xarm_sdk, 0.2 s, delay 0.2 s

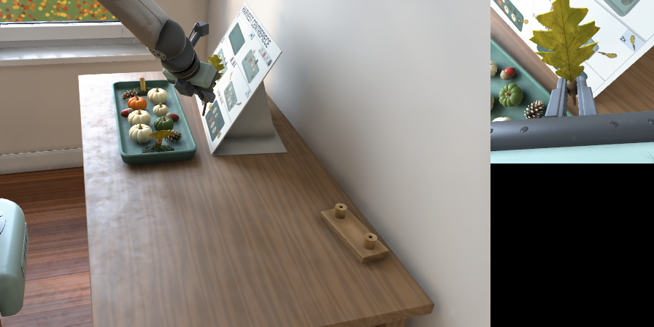R 295 -511 147, 43 -48 -76, -71 -71 4, 12. Camera -767 -252 635, 81 -28 -52, -29 -96 6
arm.set_servo_cartesian([295.2, -511.2, 147.5, 176.7, -40.4, -43.0])
arm.set_gripper_position(94)

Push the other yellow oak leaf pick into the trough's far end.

arm.set_servo_cartesian([393.3, -480.9, 147.2, 176.3, -34.9, -33.2])
arm.set_gripper_position(56)
